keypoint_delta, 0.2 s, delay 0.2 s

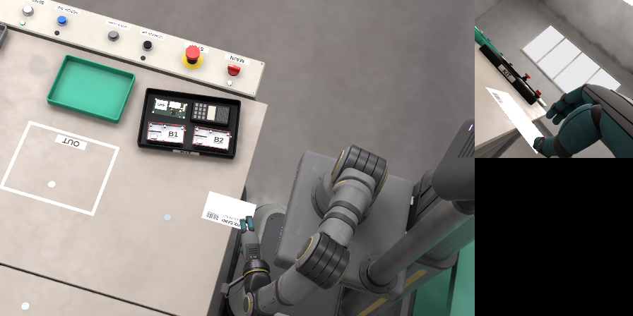R 189 1670 533, -5 74 67, -6 -67 74, 29, tips 13 17 104, 18 58 105, 4 59 105. Camera 1708, 9 91 40, 99 -10 0

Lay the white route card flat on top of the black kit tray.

R488525500514503498523497504t500501500i500503500m500501500
